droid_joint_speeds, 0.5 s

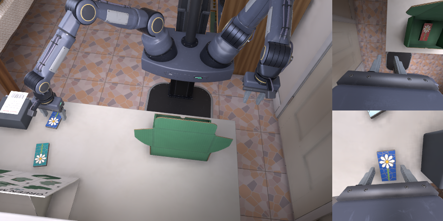R joints 38 46 0 64 -19 59 -24, 486 -554 785, -1 0 -100, -9 -100 0, 74. L joints -24 19 -22 88 -13 77 5, 461 232 1020, -1 0 -100, -3 -100 0, 36. Torso joints 449. Base. Camera 1084 -56 1790, -57 -2 -82, -11 99 5

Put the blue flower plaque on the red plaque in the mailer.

[0.00, 0.02, -0.01, 0.02, -0.01, -0.05, 0.01, 0.69, 0.00, 0.00, 0.00, 0.00, 0.00, 0.00, 0.00, 0.67, 0.000, 0.000, 0.000, 0.000]
